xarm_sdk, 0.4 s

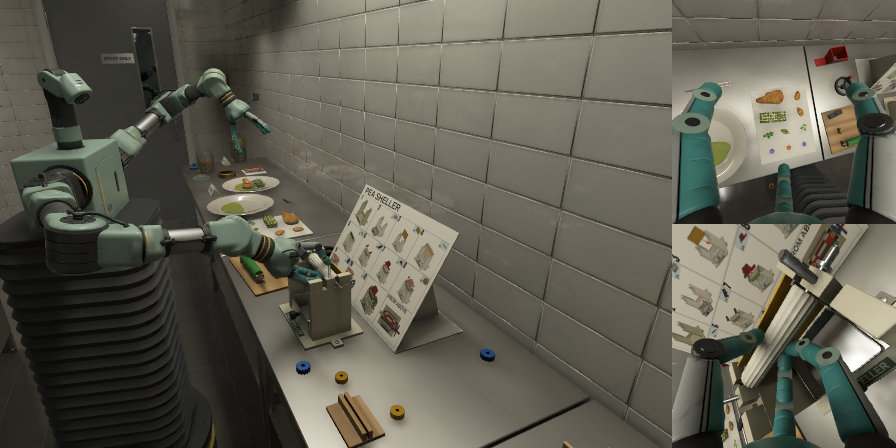R 660 -371 133, 78 23 -58, -56 -15 -82, 17, tips 0 -33 147, 5 5 146, -6 5 145. L 526 328 347, 56 -11 -82, 49 -76 44, 142, tips 0 82 147, 71 -41 147, -71 -41 147. Base. Camera 560 -1273 618, 15 92 -37, 99 -16 -2
right.set_servo_cartesian([659.7, -371.1, 133.0, -125.3, 0.6, -73.9])
right.set_gripper_position(101)
right.move_thumb(0.0, -33.2, 146.6)
right.move_index(5.5, 5.4, 146.1)
right.move_middle(-6.4, 5.4, 145.3)
left.set_servo_cartesian([526.4, 328.4, 347.1, 152.0, -21.6, 44.0])
left.set_gripper_position(850)
left.move_thumb(0.0, 82.0, 146.6)
left.move_index(71.1, -41.0, 146.5)
left.move_middle(-71.1, -41.0, 146.5)
base.move(0.0, 0.0, 0.0)

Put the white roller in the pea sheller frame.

right.set_servo_cartesian([658.9, -371.7, 131.8, -125.3, 0.6, -73.9])
right.set_gripper_position(163)
right.move_thumb(0.0, -32.7, 145.6)
right.move_index(19.5, 10.9, 145.6)
right.move_middle(-19.9, 11.9, 145.8)
left.set_servo_cartesian([526.2, 328.4, 347.2, 152.0, -21.6, 43.9])
base.move(0.0, -0.2, 0.0)
